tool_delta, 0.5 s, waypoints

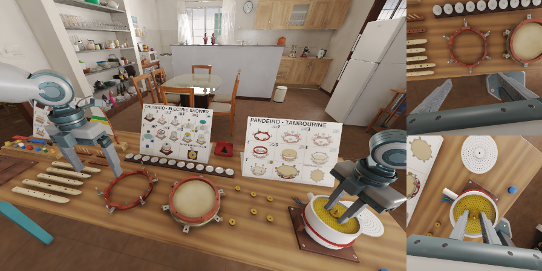R 420 460 251, 0 100 0, 21 0 -98, 33. L -338 350 331, 0 100 0, 99 0 -15, 128. Base. Camera 586, 0 55 83, 100 0 0

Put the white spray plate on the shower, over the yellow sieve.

R510499458500500497500 L500500500500500500500 B500500500
